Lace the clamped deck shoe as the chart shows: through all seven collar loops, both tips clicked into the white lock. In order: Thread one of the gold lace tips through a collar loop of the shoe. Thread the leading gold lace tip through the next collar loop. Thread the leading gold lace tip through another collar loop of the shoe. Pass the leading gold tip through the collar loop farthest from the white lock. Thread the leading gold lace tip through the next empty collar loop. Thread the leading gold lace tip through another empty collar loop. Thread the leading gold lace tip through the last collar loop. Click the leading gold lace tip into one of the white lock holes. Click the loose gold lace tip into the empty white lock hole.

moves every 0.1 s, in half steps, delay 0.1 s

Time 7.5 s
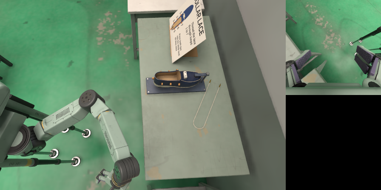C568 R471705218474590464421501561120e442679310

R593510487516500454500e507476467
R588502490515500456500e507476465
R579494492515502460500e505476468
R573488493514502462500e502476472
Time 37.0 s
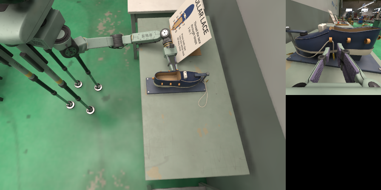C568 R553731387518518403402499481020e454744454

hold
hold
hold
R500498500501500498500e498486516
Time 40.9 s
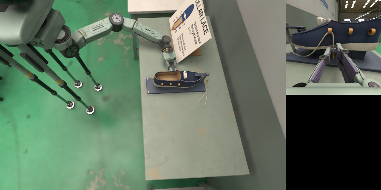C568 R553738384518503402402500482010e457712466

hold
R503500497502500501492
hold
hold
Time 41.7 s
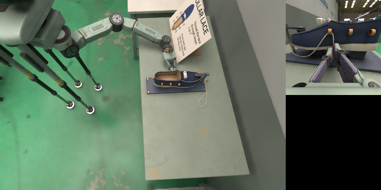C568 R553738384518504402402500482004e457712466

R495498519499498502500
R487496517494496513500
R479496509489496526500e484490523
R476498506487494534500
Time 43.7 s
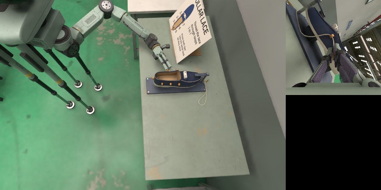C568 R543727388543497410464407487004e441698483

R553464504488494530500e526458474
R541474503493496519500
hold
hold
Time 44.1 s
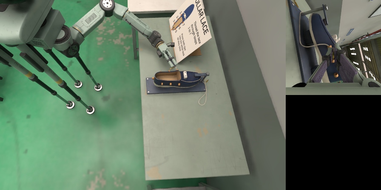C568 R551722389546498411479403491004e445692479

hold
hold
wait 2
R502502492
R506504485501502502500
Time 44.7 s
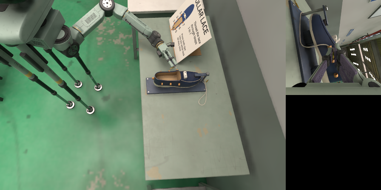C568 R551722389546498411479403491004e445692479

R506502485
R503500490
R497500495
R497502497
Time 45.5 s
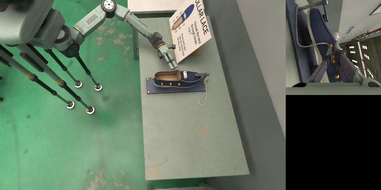C568 R550723385538497407479402494004e449693475

R499502487502536501500
R499502487502536501500e549506441
R501502490502528501500e541506447
R500500492504520501500
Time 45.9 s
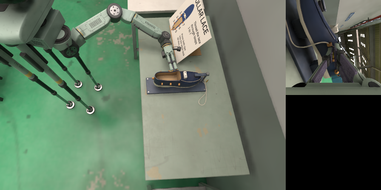C568 R550724382514499401478402498004e459693463

hold
hold
R500500500501500498500
hold
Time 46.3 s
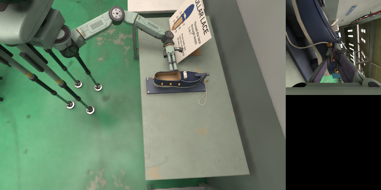C568 R550724382509500400478402498004e461693461

R500500500500500500500
hold
R501496498
R501494498500500500510
R499494496500500500509
hold
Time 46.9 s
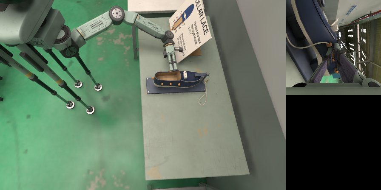C568 R550723382509500400478403498009e461693461

R495502497501500496500
R490504497500500492500
R486502498501500490500
R484502500501500490503
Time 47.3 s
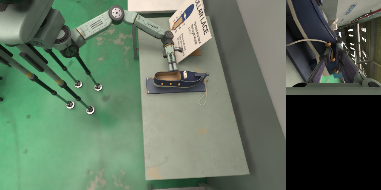C568 R548723381509500400473404497015e460693463

R484502500501500482500
R486500498501500471506
R490500499503500472500
R494502500503502474500
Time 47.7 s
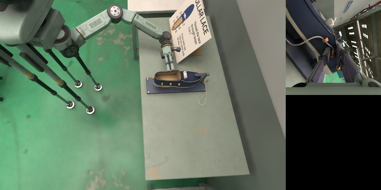C568 R545723381510500400459409496021e457693466

R496502499503502474500
R496504499503500474504e499506504
R494502500501500471500
R492502498502500468500
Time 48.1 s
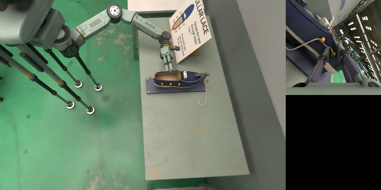C568 R544724381509500400440420494025e457695467

R492502498503500466500e494506509
R492502498503500466504e496508507
R492502498503500466500e494506509
R494502498503500466500
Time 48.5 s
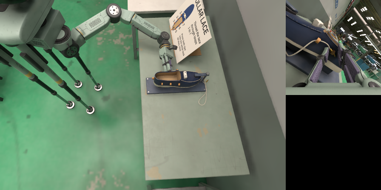C568 R543724381509500400423436493029e455696469

R494502498503502466500
R494502498502500468500
R496502499501500480500
R498502499501500490500
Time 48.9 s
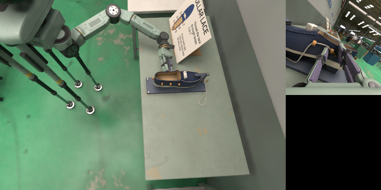C568 R542724381510500400410457491029e454699471

R498510501500500484500
R497520505501500471500
R497526512502500468500
R500524516502500468500e495520505
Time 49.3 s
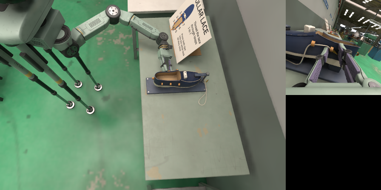C568 R541728382509500400404474491029e453703472

R499520518502500469500
R498516514505502472491
R499510510511502480500
R499502504520500489500
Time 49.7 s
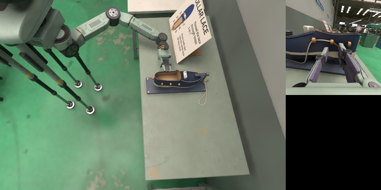C568 R541731385509502400401493491027e452705473

R499500504525500492500
R499500504524502494500
hold
R500500500504500499500
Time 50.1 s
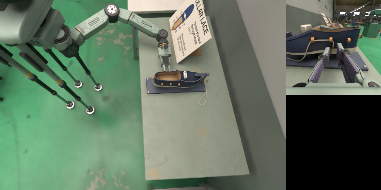C568 R540731385508517402400500491020e452697473

hold
hold
hold
hold
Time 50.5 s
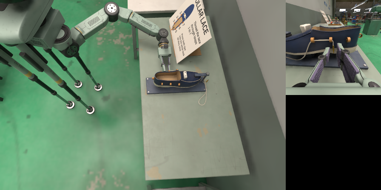C568 R541731385509518402400500491020e452697473

hold
hold
hold
hold
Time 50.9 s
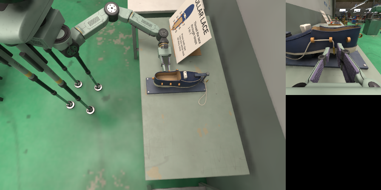C568 R541731385509518402400500491020e452697473

hold
hold
hold
hold
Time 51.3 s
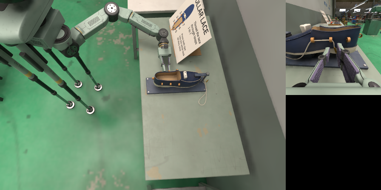C568 R541731385509518402400500491020e452697473

hold
hold
hold
hold
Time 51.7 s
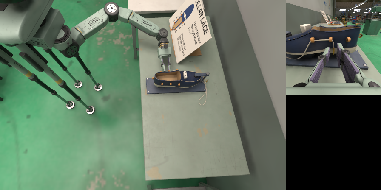C568 R541731385509518402400500491020e452697473

hold
hold
hold
hold
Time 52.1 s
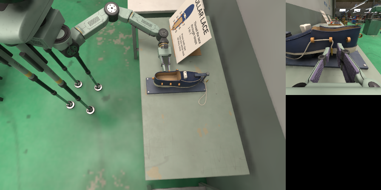C568 R541731385509518402400500491020e452697473

hold
hold
hold
hold
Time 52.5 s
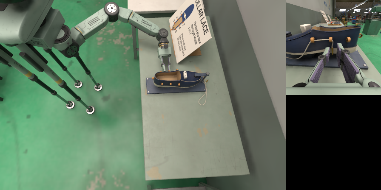C568 R541731385509518402400500491020e452697473

hold
hold
hold
hold
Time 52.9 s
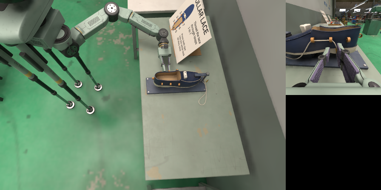C568 R541731385509518402400500491020e452697473

hold
hold
hold
hold
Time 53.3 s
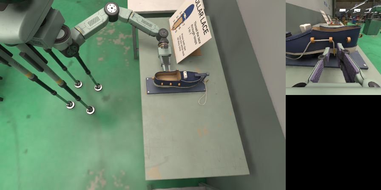C568 R541731385509518402400500491020e452697473

hold
hold
hold
hold
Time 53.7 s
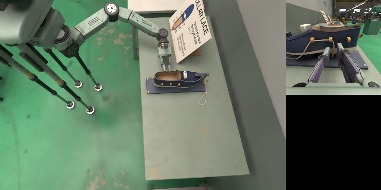C568 R541731385509518402400500491020e452697473

hold
hold
hold
hold
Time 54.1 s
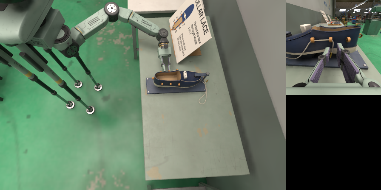C568 R541731385509518402400500491020e452697473

hold
hold
hold
hold
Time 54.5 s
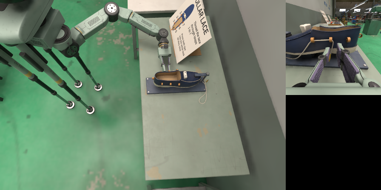C568 R541731385509518402400500491020e452697473

hold
hold
hold
hold
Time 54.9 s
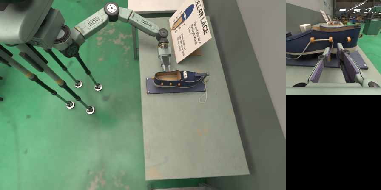C568 R541731385509518402400500491020e452697473

hold
hold
hold
hold
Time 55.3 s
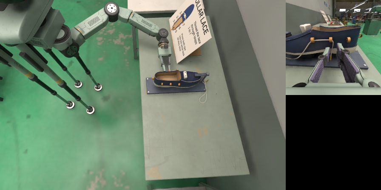C568 R541731385509518402400500491020e452697473

hold
hold
hold
hold
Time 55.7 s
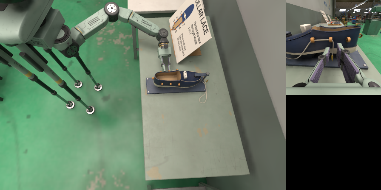C568 R541731385509518402400500491020e452697473

hold
hold
hold
R502514494492500500496
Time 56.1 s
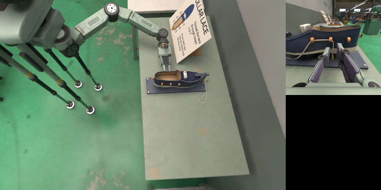C568 R541731385509518402400500491020e452697473

R503526490484500498500
R503534488482500499500e506556493
R503530488482500499500e507552489
R502518486e505530491
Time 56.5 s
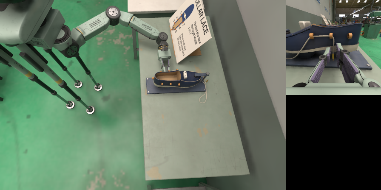C568 R541737384509507401400500491016e453708471

R504506486
hold
R500500492500500500500
hold
